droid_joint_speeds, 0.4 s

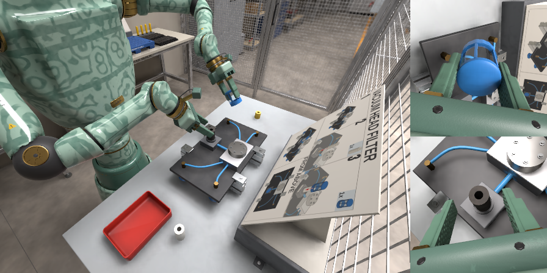R joints 51 17 -73 103 43 -74 -121, 480 60 148, 54 46 -71, 66 -75 1, 60. L joints 85 60 -104 119 53 -61 160, 508 240 186, 63 -13 -77, 67 -42 62, 46. Torso joints 410. Camera 686 -395 568, -31 66 -68, 90 43 1

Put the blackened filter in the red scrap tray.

[-0.01, -0.11, -0.06, -0.31, -0.11, 0.26, -0.12, 0.46, 0.00, 0.00, 0.00, 0.00, 0.00, 0.00, 0.00, 0.69, 0.000]
